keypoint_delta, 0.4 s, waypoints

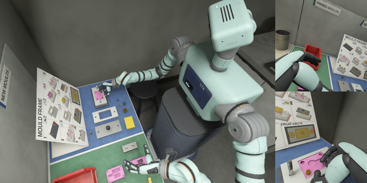R -199 840 584, -40 79 -47, -79 -3 61, 12, tips 14 20 90, 15 54 92, 5 36 62. L 21 654 158, -49 44 75, 79 -15 60, 81, tips 13 10 103, 18 -89 104, 3 -89 105. Base. Camera 1682, 4 81 59, 100 -4 0

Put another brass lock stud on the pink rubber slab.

R504499644535504493536506478t501504500i500500500m500500501 L500499502 B500500500
